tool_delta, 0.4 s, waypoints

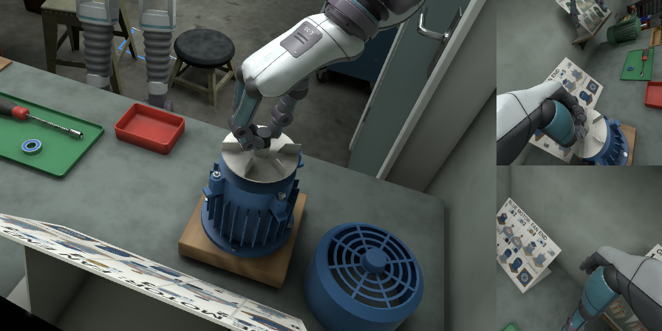R -382 255 433, 0 100 0, -4 0 -100, 119, tips 21 -14 152, 30 130 154, 6 130 155. L 69 378 414, 0 100 1, 86 0 52, 9, tips 21 -43 153, 34 -70 154, 12 -76 155. Base. Camera 621, 9 73 67, 99 -12 0

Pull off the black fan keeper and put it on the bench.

R499500501 L500499491500500500491t506458479i495518493m496524487 B500500500
